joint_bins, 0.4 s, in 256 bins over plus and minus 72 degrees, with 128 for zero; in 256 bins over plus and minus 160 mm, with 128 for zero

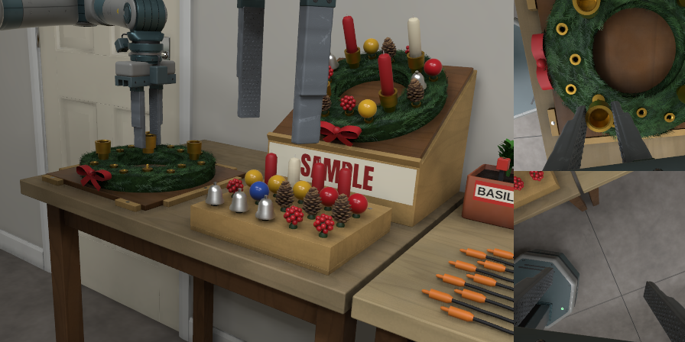R joints -19 125 25 120 -60 76 -140, 456 -393 269, 0 0 -100, 0 -100 0, 128. L joints 96 52 -96 132 -88 86 24, 451 226 113, 0 -1 -100, 83 56 0, 34. Torso joints 619. Base. Camera 230 -881 358, 38 89 -26, 92 -39 4

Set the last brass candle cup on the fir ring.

128 128 128 128 128 128 128 255 124 128 126 129 123 126 129 48 128 128 128 128
